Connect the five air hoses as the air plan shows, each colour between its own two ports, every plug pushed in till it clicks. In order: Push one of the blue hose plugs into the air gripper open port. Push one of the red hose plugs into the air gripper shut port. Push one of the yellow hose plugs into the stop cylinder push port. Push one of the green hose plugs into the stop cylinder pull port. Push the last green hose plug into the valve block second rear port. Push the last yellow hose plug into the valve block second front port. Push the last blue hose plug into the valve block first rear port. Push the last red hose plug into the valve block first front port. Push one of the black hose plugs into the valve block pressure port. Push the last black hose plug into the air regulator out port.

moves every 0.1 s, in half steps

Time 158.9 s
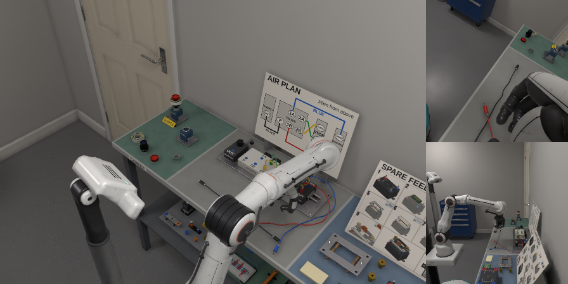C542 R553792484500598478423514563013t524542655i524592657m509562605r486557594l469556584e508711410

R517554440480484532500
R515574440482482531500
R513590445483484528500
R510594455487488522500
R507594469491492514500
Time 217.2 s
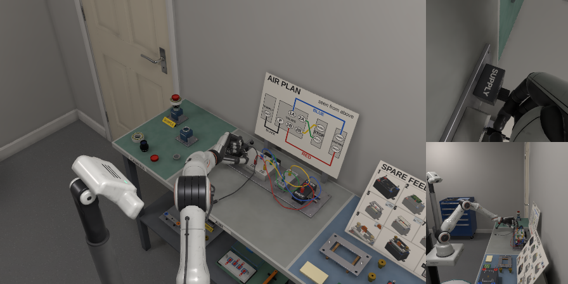C542 R534814579591536518481500598000t525552654i526578657m509565589r485561579l469559572e483730448

R500500496t501503499i501497499
R500498496t500499500i500501500l500500501
Rt500498500l500500501
R501498497t500498500i500502500l501500500
Rt500497500i500502500l501500500
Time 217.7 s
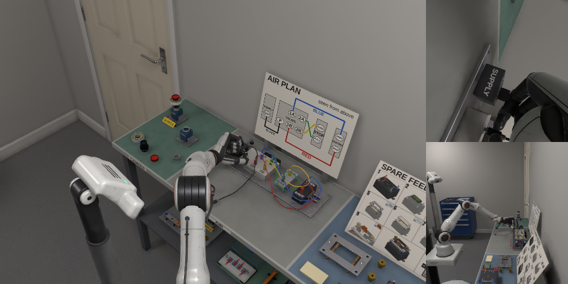C542 R534814579591537518481501598001t525550654i526580657m509565589r485561579l468559572e483729448

R501494497t500495500i499507500m500499502r500499502l501499501
R506484498t500497500m500499508r500500505l500499502
R512476497t500499500i499504499m500499508r500499506l501498508
R509482496t500501500m500500509r501495506l501498505
R503492497m500500504r501496506l501499503
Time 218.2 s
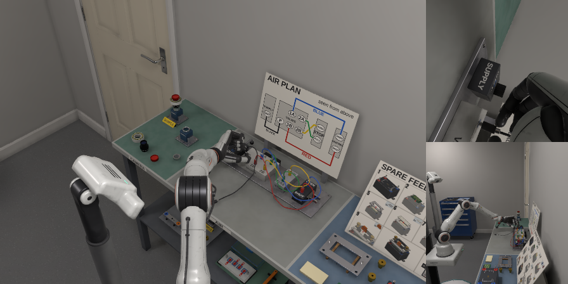C542 R536811579591537518481501598007t525547654i525586656m509563599r486557587l469557579e484728447

Rm500500503r500501505l501500502
Rt499503500i500497500m499499506r500501506l501499506
Rt500505500i501495500l501499505
Rr500499502
Rt500503500i500495500m500500501
